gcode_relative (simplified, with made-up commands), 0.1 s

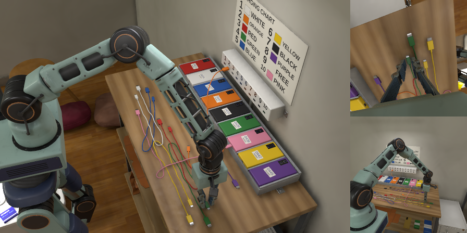R 516 -267 22, 0 -2 -100, -100 -6 0, 19. Base. Camera 240 -873 1087, 19 68 -71, 96 -28 -1

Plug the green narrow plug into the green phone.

G91 G1 X0.4 Y0.4 Z-0.1 A0.0 B0.0 C0.0 S0.2
